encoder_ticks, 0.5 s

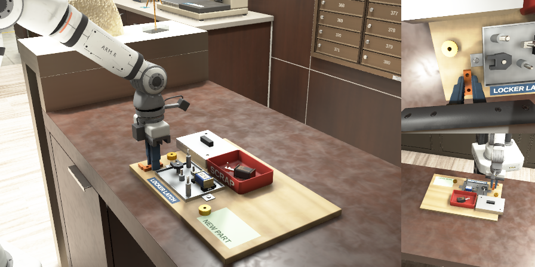R joints 18 15 114 0 51 6, 488 -142 29, -1 0 -100, -41 -91 0, 13. Torso joints 370. Camera -272 -832 560, 74 53 -40, 57 -82 -2
2257,2221,3346,2046,2628,2113,13,370

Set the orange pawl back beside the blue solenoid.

2288,2194,3288,2046,2713,2081,0,370
